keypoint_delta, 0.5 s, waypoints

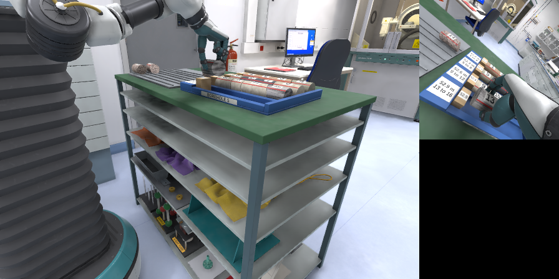R 11 78 771, 6 100 6, 76 -9 64, 42, tips 15 18 124, 24 75 125, 7 75 125, -10 43 56, -22 42 51. Base. Camera 1060, 0 41 91, 100 -1 0

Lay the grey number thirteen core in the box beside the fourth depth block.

R502547504511499507489502488t503536489i498482496m499483495r500500499l501499500 B500500500
